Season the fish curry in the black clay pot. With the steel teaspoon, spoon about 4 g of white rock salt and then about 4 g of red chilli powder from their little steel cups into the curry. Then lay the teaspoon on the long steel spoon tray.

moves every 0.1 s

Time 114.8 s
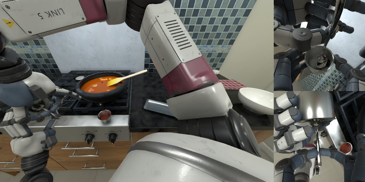C535 R430559304489598516538489592000t500489629i523587641m500507632r477587640e504487333 L415556309482431570530564571057t500538645i523472646m500463647r477468647e392580198

R500505500506500514500 L500499500499500499500
R500504500505500513500
R500503500504500512500 L500499500500500499500
R499502500504500510500 L500500500500500499500
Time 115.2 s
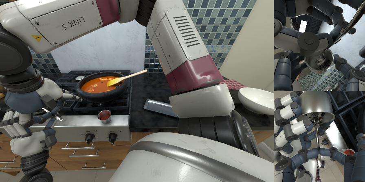C535 R430560304471593523540490591000t500489629i523587641m500507632r477587640e510484333 L415556309481431570531564571057t500538645i523472646m500463647r477468647e391580198

R499501500503500507500 L500500500
R500500500501500504500 L500499499499500498500
R502499500499500500500
R505498499499500496500 L500499500499500498500
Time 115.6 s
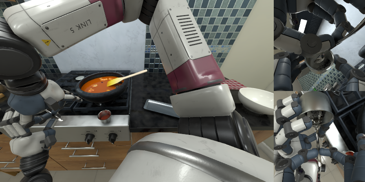C535 R430560304468592524540491591000t500489629i523587641m500507632r477587640e512484333 L415555309480433571532564570057t500538645i523472646m500463647r477468647e391580198

R507496497498500493500
R508493496496500490500 L500499500500500498500
R510491496495500488500 L501499500499500498500
R510490496495500487500 L501499500499500498500
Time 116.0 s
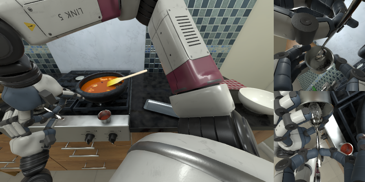C535 R434557303482597519539490592000t500489629i523587641m500507632r477587640e511484333 L415555309478434572534564569057t500538645i523472646m500463647r477468647e391580198

R507493497496500491500
L500500500500500499500
R500500500500500499500
R500500500
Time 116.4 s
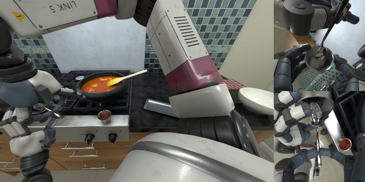C535 R435556302488598516538490592000t500489629i523587641m500507632r477587640e510485333 L415555309477434572535564569057t500538645i523472646m500463647r477468647e391580198

hold
hold
hold
R502500499500500501500
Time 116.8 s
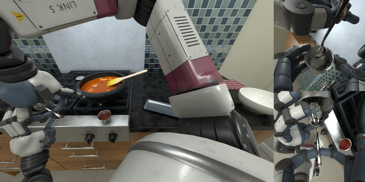C535 R436556302487598516538490592000t500489629i523587641m500507632r477587640e510485333 L415555309477434572535564569057t500538645i523472646m500463647r477468647e392580198

R506501497501500502500
R512502495502500504500
R517503494502500505500
R517502497502500505500
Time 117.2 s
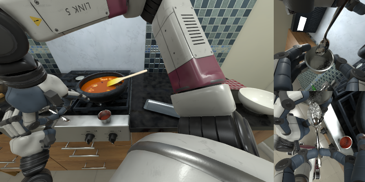C535 R441557300482596519539490592000t500489629i523587641m500507632r477587640e514483334 L415555309477434572535563569057t500538645i523472646m500463647r477468647e391580198

R514499503502500505500e517503510
R508495512501500503500e513511516 L499499500499500498500
R503492521500500502500e513512516 L499499501498500496500
R500491524e513509512 L499498501497500492500
